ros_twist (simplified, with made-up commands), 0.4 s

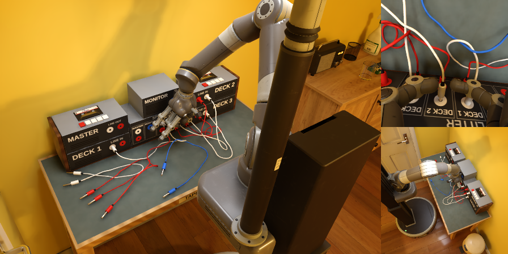R 584 -50 90, 17 2 -99, -9 100 0, 18, tips 0 -22 158, 30 121 161, 0 19 160, -30 122 159. Camera -363 570 996, 63 -45 -63, -55 -83 4

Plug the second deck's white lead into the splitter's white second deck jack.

twist: {linear: {x: 0.000, y: 0.000, z: 0.000}, angular: {x: 0.00, y: 0.00, z: 0.00}}
gripper: {position: 0.009}
thumb: {thumb_x: 0.000, thumb_y: 0.012, thumb_z: 0.000}
index: {index_x: 0.000, index_y: 0.003, index_z: -0.002}
middle: {middle_x: 0.000, middle_y: -0.014, middle_z: -0.002}
ring: {ring_x: 0.000, ring_y: 0.004, ring_z: -0.002}
